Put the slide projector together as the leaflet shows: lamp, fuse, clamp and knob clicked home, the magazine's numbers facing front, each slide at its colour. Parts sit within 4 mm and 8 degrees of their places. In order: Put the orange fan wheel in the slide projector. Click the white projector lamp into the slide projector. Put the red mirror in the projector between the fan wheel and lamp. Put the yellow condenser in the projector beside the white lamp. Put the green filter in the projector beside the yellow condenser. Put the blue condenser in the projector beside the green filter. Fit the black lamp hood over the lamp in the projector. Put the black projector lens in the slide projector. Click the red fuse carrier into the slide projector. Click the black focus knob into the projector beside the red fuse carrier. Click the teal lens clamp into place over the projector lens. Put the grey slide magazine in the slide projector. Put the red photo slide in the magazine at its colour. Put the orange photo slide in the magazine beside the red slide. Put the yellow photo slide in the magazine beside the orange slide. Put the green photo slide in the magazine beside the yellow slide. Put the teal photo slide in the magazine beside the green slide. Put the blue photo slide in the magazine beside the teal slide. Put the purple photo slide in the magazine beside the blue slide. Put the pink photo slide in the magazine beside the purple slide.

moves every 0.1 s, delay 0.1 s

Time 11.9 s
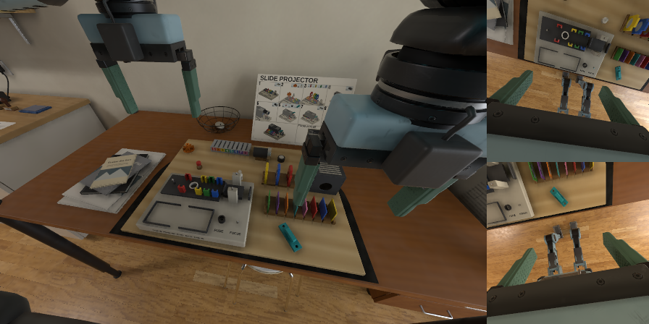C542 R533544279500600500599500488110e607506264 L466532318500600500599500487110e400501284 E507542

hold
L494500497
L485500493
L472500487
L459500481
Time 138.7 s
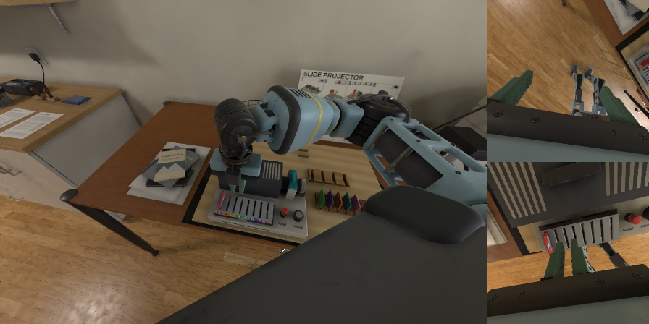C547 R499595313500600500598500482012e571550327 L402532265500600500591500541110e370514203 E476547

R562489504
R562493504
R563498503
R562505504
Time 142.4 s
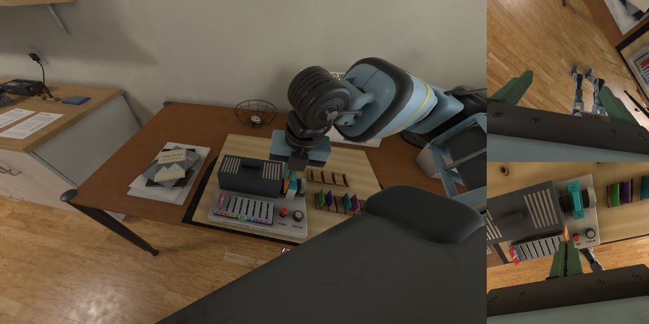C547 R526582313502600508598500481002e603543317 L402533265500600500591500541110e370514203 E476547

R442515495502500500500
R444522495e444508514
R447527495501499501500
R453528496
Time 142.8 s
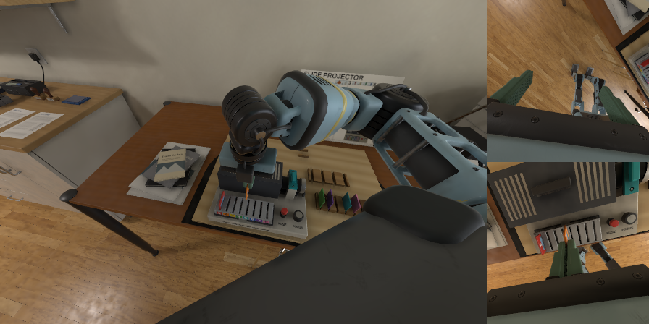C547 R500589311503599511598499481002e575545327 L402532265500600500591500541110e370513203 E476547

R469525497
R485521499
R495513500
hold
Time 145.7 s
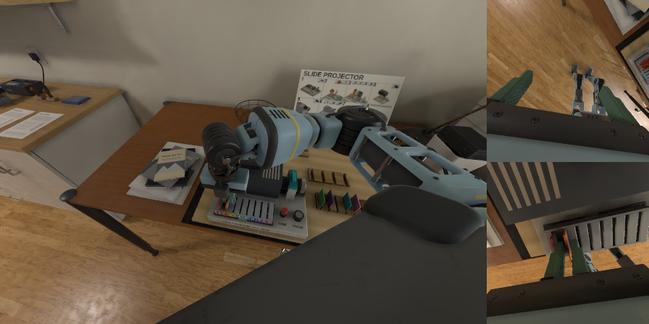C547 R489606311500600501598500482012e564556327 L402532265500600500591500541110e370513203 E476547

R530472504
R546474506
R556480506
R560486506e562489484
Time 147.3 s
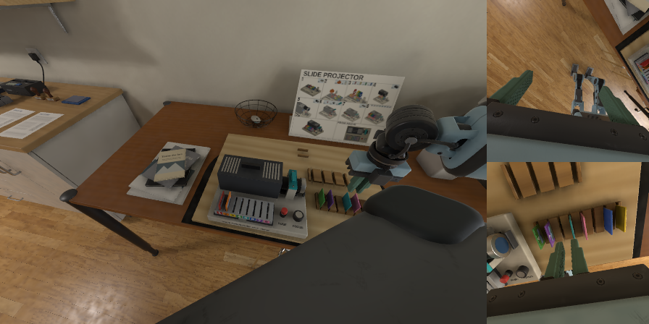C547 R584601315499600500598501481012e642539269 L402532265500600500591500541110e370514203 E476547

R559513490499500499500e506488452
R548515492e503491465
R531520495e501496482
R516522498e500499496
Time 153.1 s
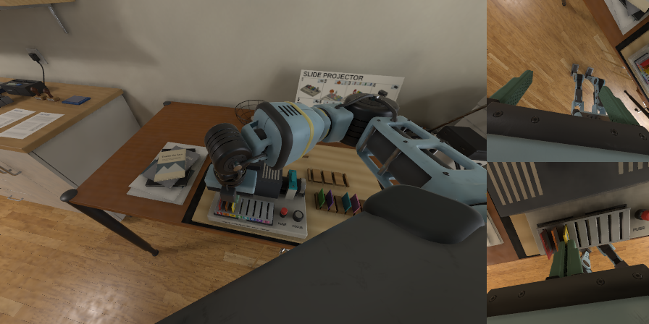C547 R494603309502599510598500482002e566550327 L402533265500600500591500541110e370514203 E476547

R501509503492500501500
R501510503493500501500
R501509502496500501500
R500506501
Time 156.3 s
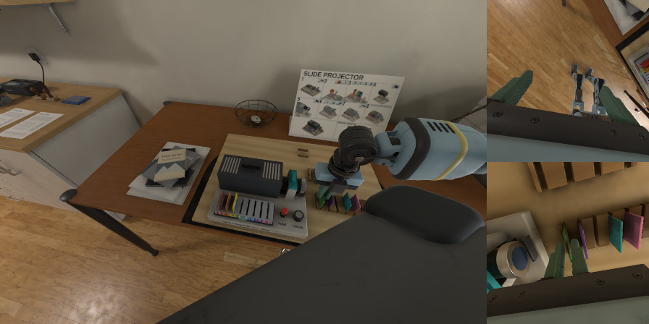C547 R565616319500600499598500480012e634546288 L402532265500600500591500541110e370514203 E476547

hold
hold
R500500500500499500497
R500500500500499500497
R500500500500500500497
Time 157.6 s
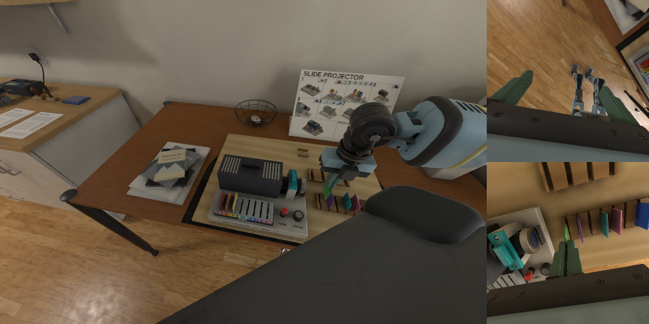C547 R564598319500600500598500481002e635544286 L402532265500600500591500541110e370514203 E476547

R464468495502500499500e477497535
R447485491502499500500e462498548
R440488490503499500500e452496552
R441486490503500500500e447493548
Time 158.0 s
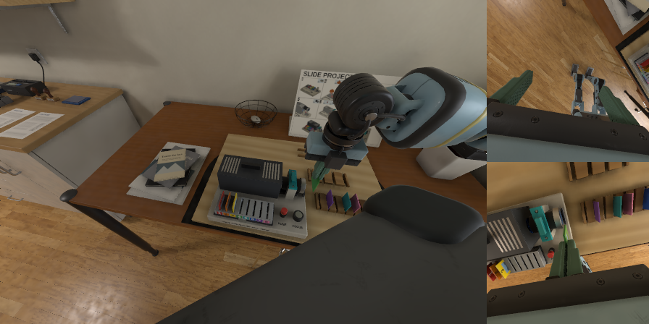C547 R547586316501600504598500481002e625542300 L402532265500600500591500541110e370514203 E476547

R441488490503500500500
R441494489503499500500
R442508490502499501500
R445521490502500501500
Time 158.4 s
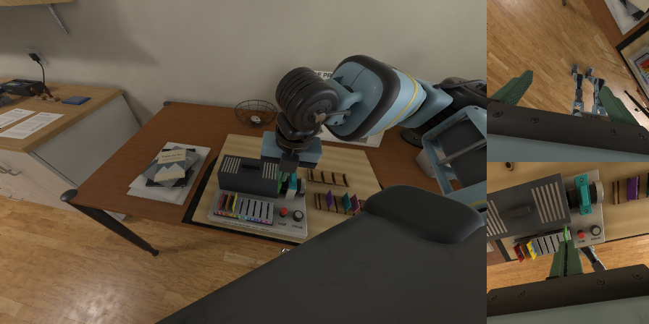C547 R521582312502600509598500482002e598540320 L402533265500600500591500541110e370514203 E476547

R450530490e448512516
R457533491500499501500
R472529494
R487522497
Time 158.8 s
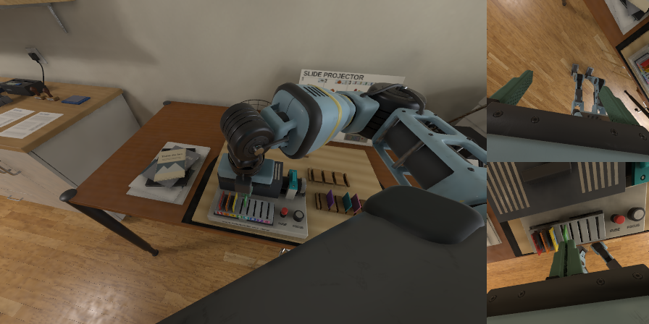C547 R501595308502599510598500482002e574545327 L402532265500600500591500541110e370514203 E476547

R496513500
hold
hold
hold
R501503500
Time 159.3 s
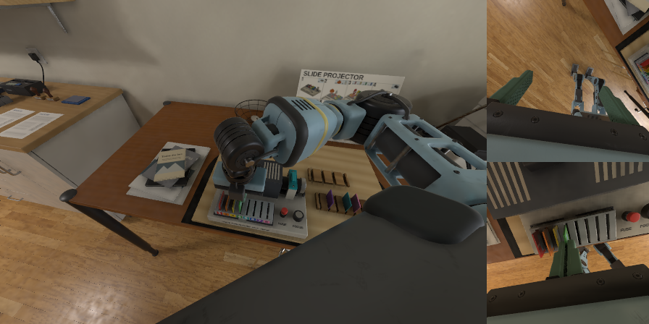C547 R499599308502599510598500482002e571548327 L402532265500600500591500541110e370513203 E476547

R501506500
R500507501
R500506500
R500504498
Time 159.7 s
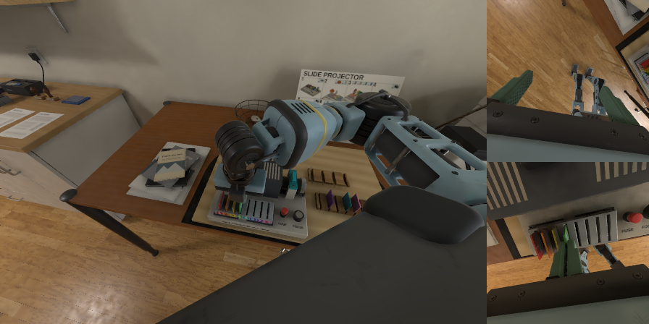C547 R499601308502599510598500482002e571549327 L402532265500600500591500541110e370514203 E476547

R499502497
R499502498
R500504499499500500500
R501507500495500501500
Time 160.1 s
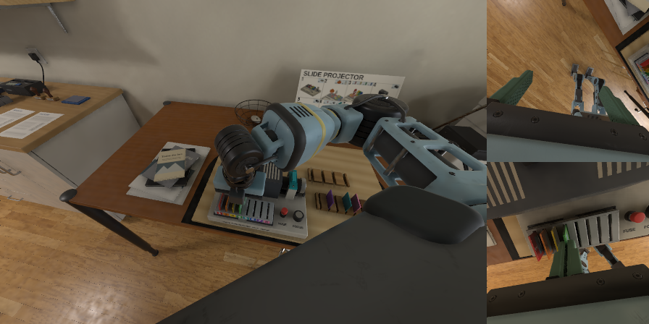C547 R499603307502599511598500482002e570550327 L402532265500600500591500541110e370513203 E476547

R501509502492500501500
R500510503493500501500
R500509502496500501500
R500506501
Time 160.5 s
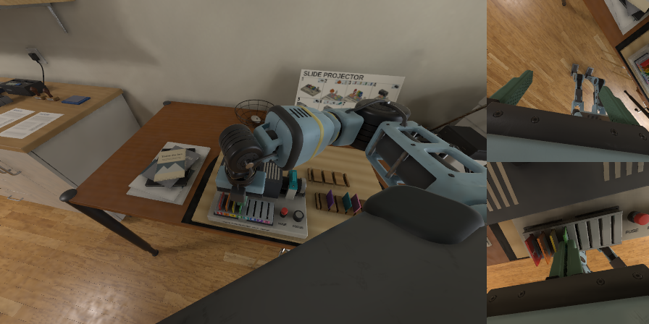C547 R499606308501600502598500482002e573553326 L402532265500600500591500541110e370513203 E476547

hold
R500502500500500500500
hold
R501502500500500500510
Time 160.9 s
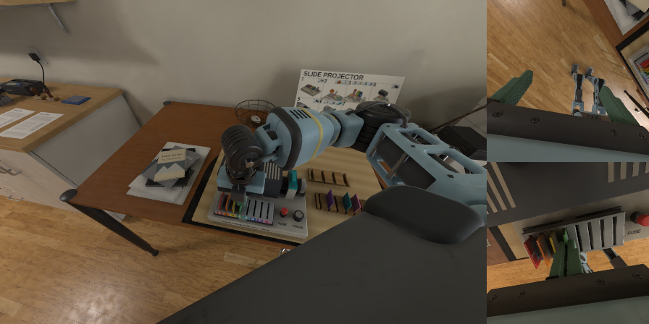C547 R499607308500600500598500482002e574554326 L402532265500600500591500541110e370514203 E476547

hold
R500501500
hold
R500498500
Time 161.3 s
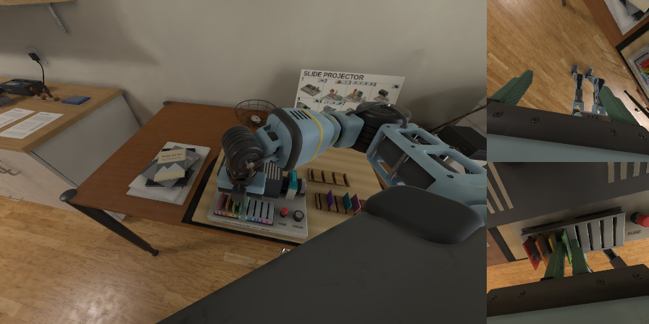C547 R499608308500600500598500482012e574554326 L402532265500600500591500541110e370514203 E476547

R501489500
R505478501
R523471504
R542470508
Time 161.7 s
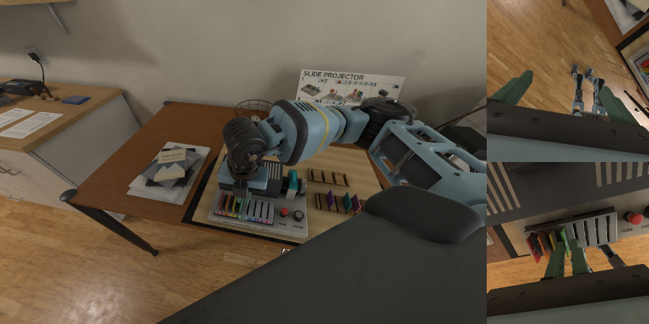C547 R501601309500600500598500482012e575552326 L402532265500600500591500541110e370513203 E476547

R556476509500501499500e557483484
R562483509e563486476
R563492510e566493467
R563500510
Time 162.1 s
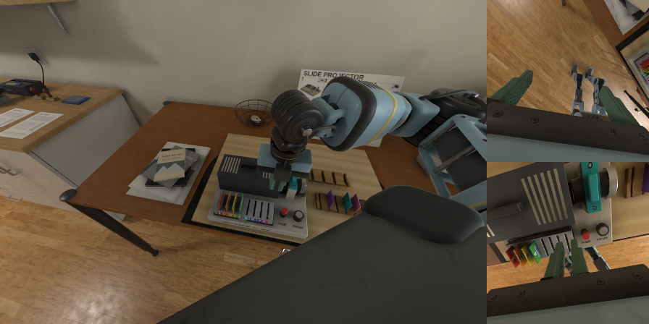C547 R526591312500600500598500481012e599544319 L402532264500600500591500541110e370513203 E476547

R563510509
R563518508500500499500
R563520506
R562520502500500499500
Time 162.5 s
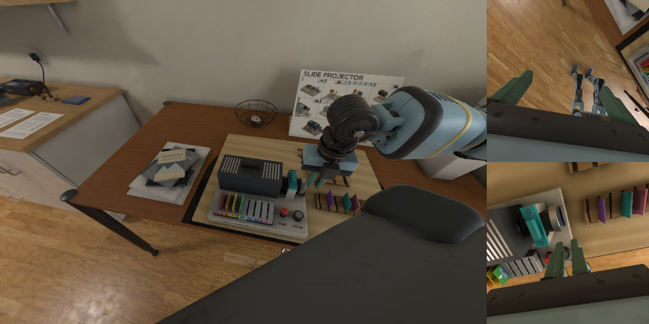C547 R553597316499600500598501481012e625545299 L402533265500600500591500541110e370514203 E476547

R562520499
R559520497e526491444
R545522497e515495460
R527525498
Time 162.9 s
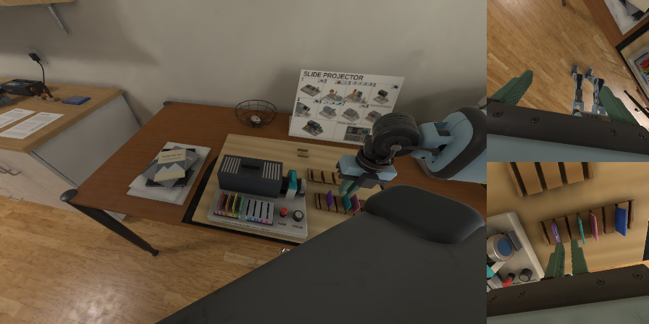C547 R579606316499600500598501481012e641541274 L402533265500600500591500541110e370514203 E476547

R512524500
R503520500
R500511500
hold
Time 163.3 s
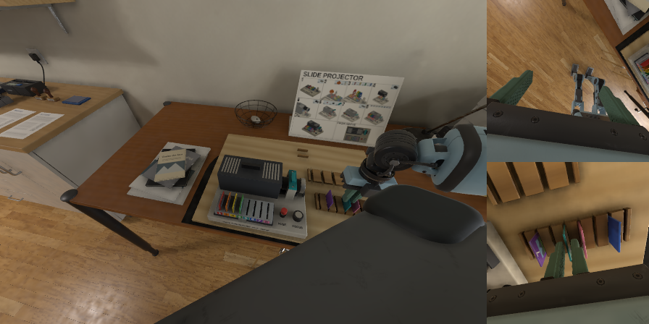C547 R584616316500600500598501481012e642541269 L402533265500600500591500541110e370514203 E476547

hold
hold
R500500500500500500497
R500500500500500500497
R500500500500500500497
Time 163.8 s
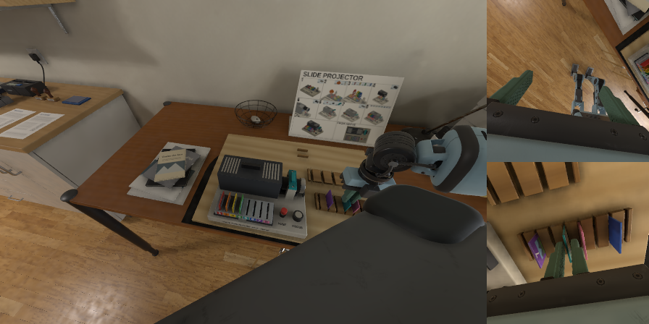C547 R584617316500600500598500481009e642541269 L402533265500600500591500541110e370514203 E476547

hold
R500500500500500500497
hold
R500495500
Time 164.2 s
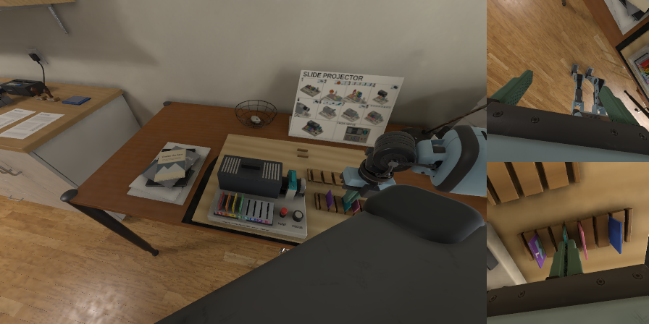C547 R584617316500600501598501481002e642541269 L402533265500600500591500541110e370514203 E476547

R500485500500500500505
R498471500
R495457501
R481454502500500499500
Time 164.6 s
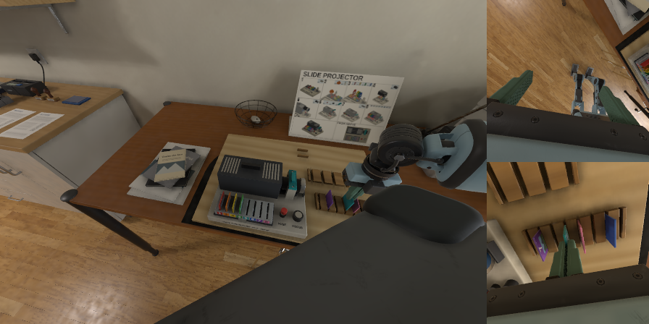C547 R584610316499600501598501481002e643540267 L402533265500600500591500541110e370514203 E476547

R460464503501500499500
R444473504502500499500
R438479503503500500500
R437481500503500501500
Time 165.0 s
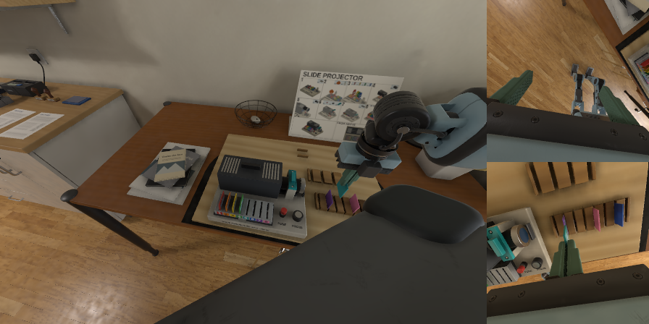C547 R569593317501600502598500481002e637542282 L402533265500600500591500541110e370514203 E476547

R437482495503500501500
R438483492503500500500e446496556
R438485489503499500500
R439494487503499500500
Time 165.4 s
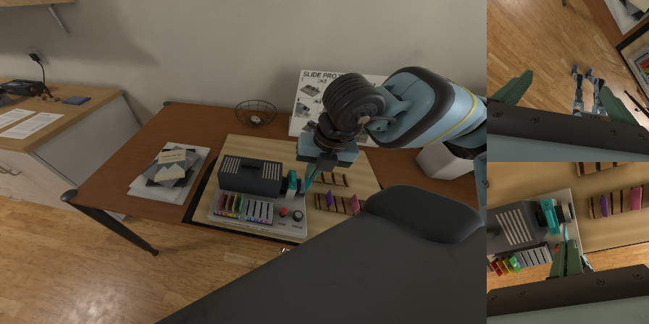C547 R541585315501600507598500481002e616543308 L402533265500600500591500541110e370514203 E476547

R441510487
R444524488501500501500
R448532489e445514518
R460533490
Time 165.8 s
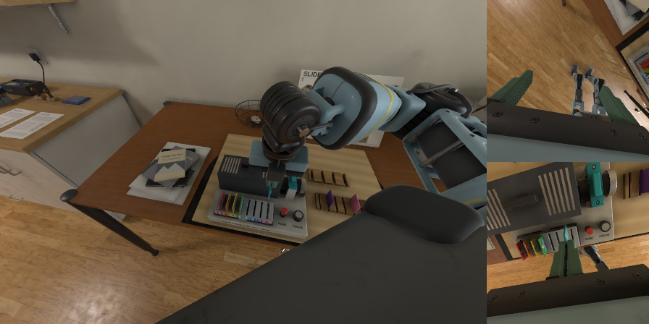C547 R513589309502599511598500482002e582546326 L402533265500600500591500541110e370514203 E476547

R477528494
R491519498
R498509500
hold
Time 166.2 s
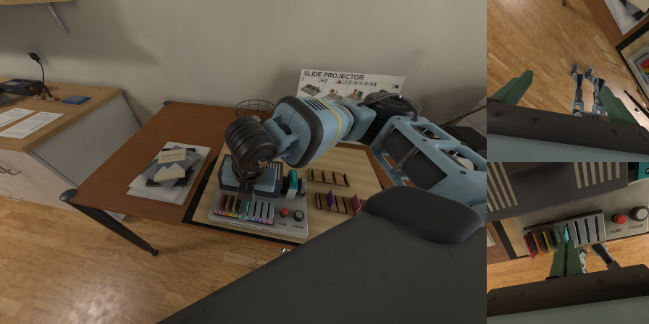C547 R504599307502599511598500482002e575549326 L402532264500600500591500541110e370513203 E476547

R500500500
hold
R500501500500499500500
R501504500
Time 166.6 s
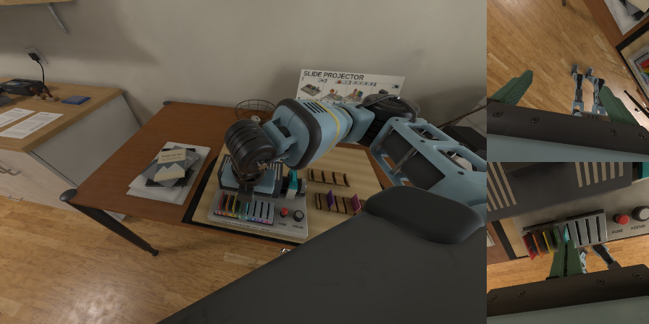C547 R504599307502599511598500482002e575550326 L402532265500600500591500541110e370513203 E476547

R501506500
R501506500
R500505499
R499503497
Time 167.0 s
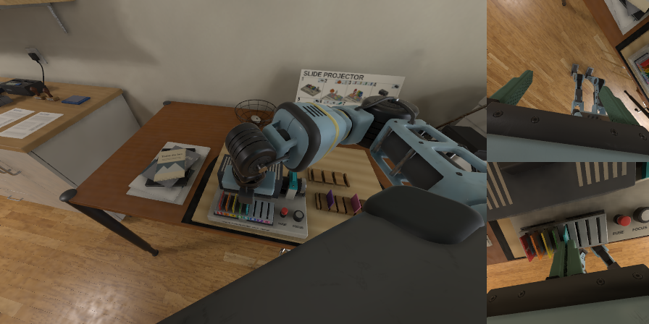C547 R504601307502599511598500483002e576551326 L402532264500600500591500541110e370513203 E476547

R499502497
R500503498
R500506499497500500500
R500508502493500501500
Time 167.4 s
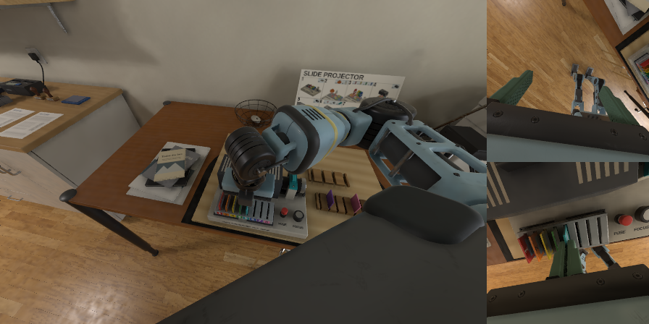C547 R504602306502599512598500482002e575552326 L402532264500600500591500541110e370513203 E476547

R501510503492499502500
R501511502494499501500
R500508501497500500500
hold
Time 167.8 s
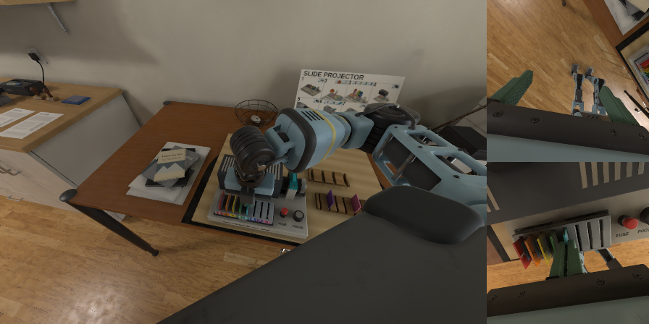C547 R504607307500600502599500483002e578555325 L402532264500600500591500541110e370513203 E476547

R500502500
hold
hold
R500502500500500500510
hold
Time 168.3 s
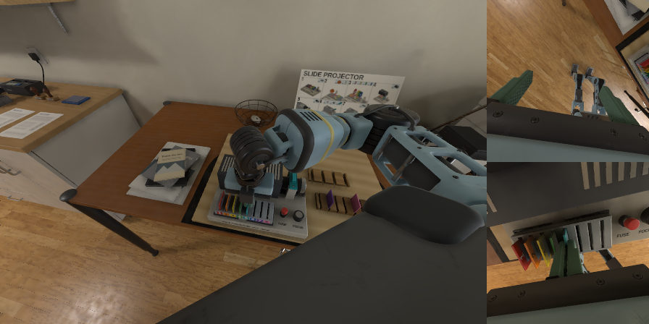C547 R504607308500600501599500483002e579555325 L402532265500600500591500541110e370513203 E476547

hold
hold
R501494500
R501483500
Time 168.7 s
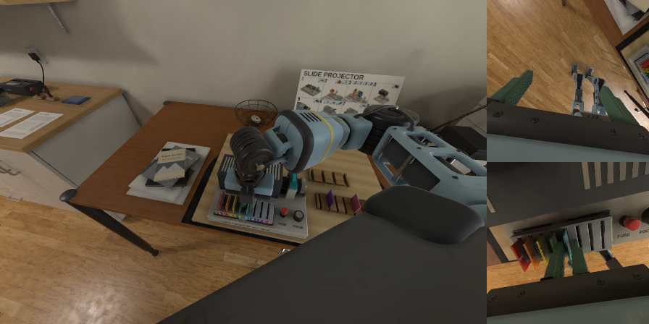C547 R504607307500600501599500483012e579555325 L402532264500600500591500541110e370513203 E476547

R512473503
R532469507
R549471510
R559477512e562483475
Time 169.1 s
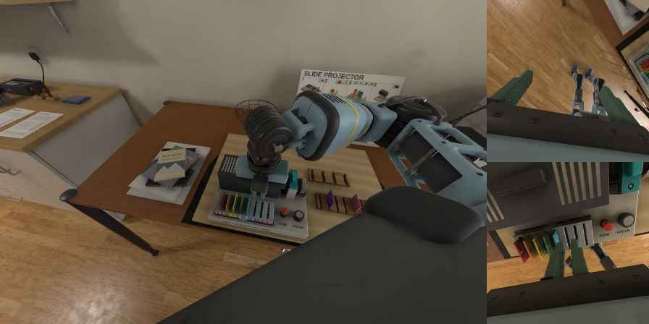C547 R514595309500600501599500483012e586550324 L402532265500600500591500541110e370513203 E476547

R562488513e564488467
R562499512500501499500e563494460
R563509511
R563512512
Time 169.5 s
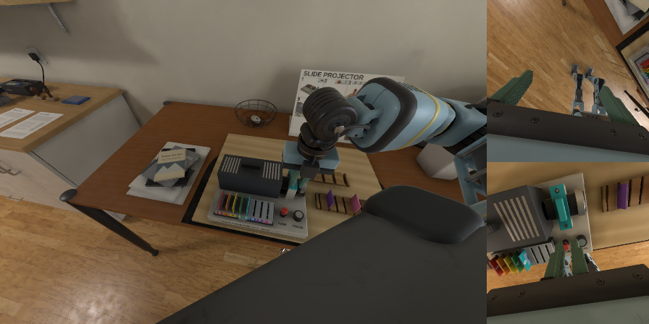C547 R540592315499600501598501482012e614545310 L402532265500600500591500541110e370514203 E476547

R564514507
R564514502500500499500
R564515496
R564515493499500499500e527489437
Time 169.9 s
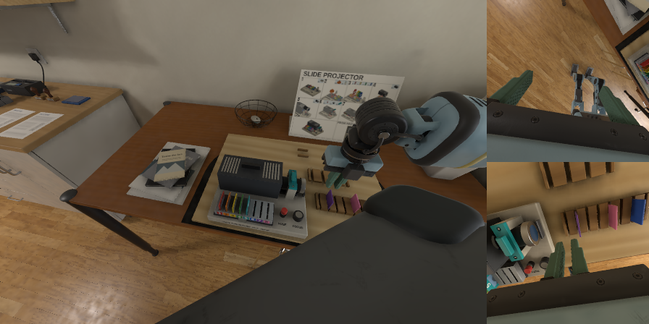C547 R568599317499600501598501482012e635543285 L402532265500600500591500541110e370514203 E476547

R563514491e520490438
R561514491500501499500e513489443
R553517492e507489456
R537521494e502494475
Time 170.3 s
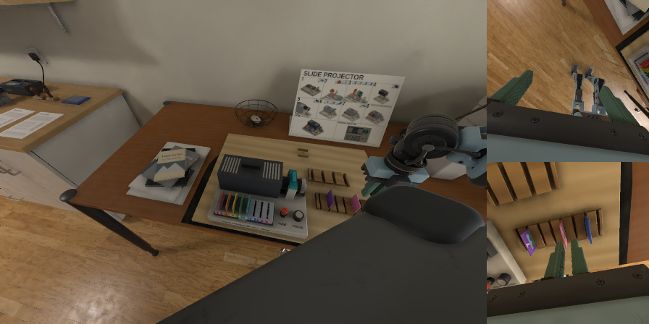C547 R596605313500600500598500481012e645538258 L402532265500600500591500541110e370514203 E476547

R520523497e501498490
R508522499e500500500
R501515500
R499507500
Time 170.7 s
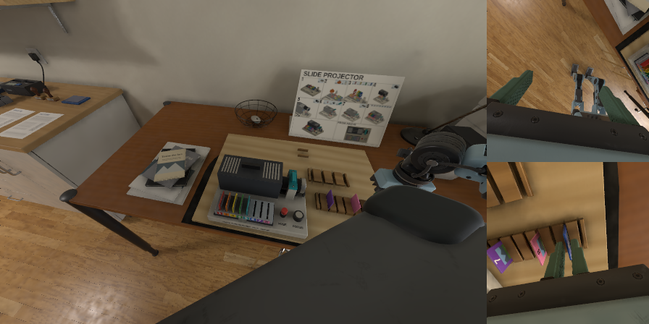C547 R603615312500600500598500481012e645536251 L402532265500600500591500541110e370513203 E476547

hold
hold
R500500500500500500497
R500500500500500500497
R500500500500500500497
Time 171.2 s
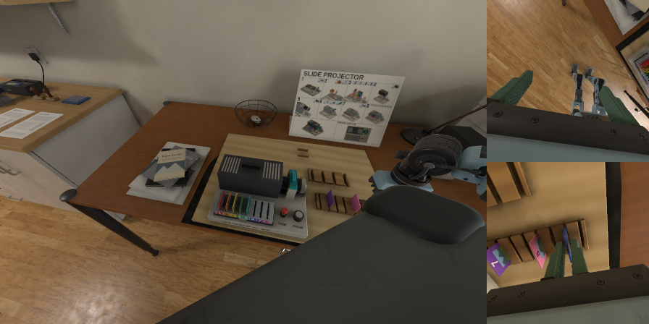C547 R603616312500600500598500481008e645536252 L402532265500600500591500541110e370513203 E476547

hold
R500498500500500500497
R500490500
R499479500
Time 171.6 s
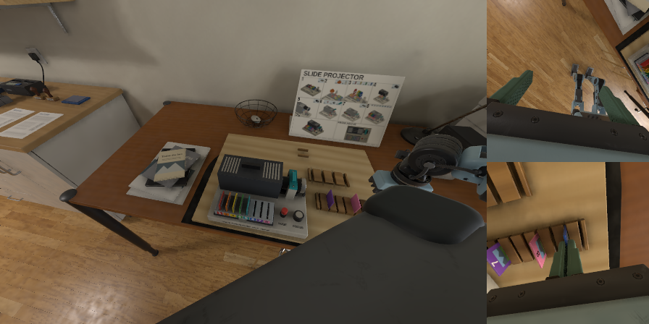C547 R603615312500600500598500481002e645536252 L402532265500600500591500541110e370513203 E476547

R496463501500500500505
R489453502e500503500
R469460505e498507522
R449473508500500500500e495509544
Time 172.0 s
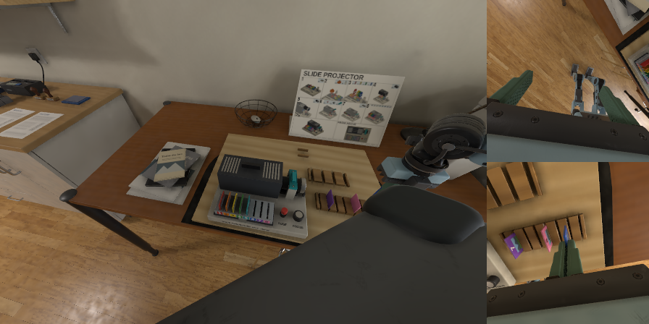C547 R601601312500600501598500481002e646536250 L402532265500600500591500541110e370514203 E476547

R438483510501500500500
R435486511502500500500
R436488509503499500500
R436488506503499501500
